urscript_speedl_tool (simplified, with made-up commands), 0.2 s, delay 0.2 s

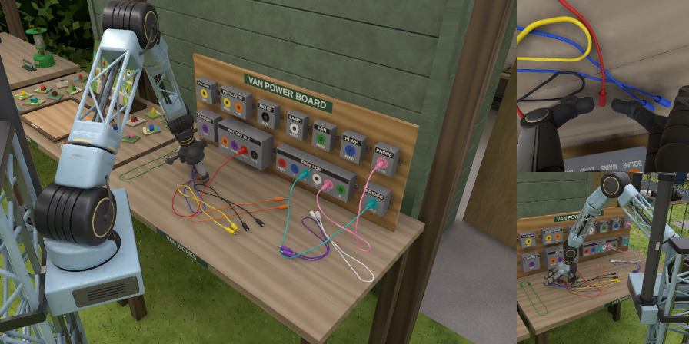R -217 964 1462, 22 96 19, -46 -7 88, 26, tips 0 -26 158, 30 124 158, 0 24 160, -30 122 159. Base. Camera 985, 0 54 84, 100 -1 0

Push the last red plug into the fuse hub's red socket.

speedl(in_tool([0.008, -0.003, 0.021, -0.01, -0.03, 0.00]), a=5)
rq_move(211)
set_thumb([0.000, 0.000, 0.000])
set_index([0.000, 0.000, 0.000])
set_middle([0.000, 0.000, 0.000])
set_ring([0.000, 0.000, 0.000])
set_base([0.000, 0.000, 0.00])
